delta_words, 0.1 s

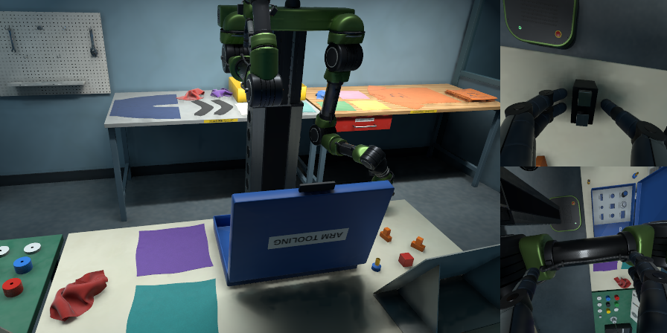R 7 196 1315, 0 100 0, 21 0 -98, 126, tips 0 -75 146, 12 74 147, -12 74 147. L 572 830 1358, 0 100 0, 96 0 27, 49, tips 0 34 145, 12 -32 147, -12 -32 146. Base. Camera 864, 1 44 90, 100 -3 0

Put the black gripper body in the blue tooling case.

R right 0 L right 0 tipaway 0 close 5t500496500i500504500m500504500 B500500500
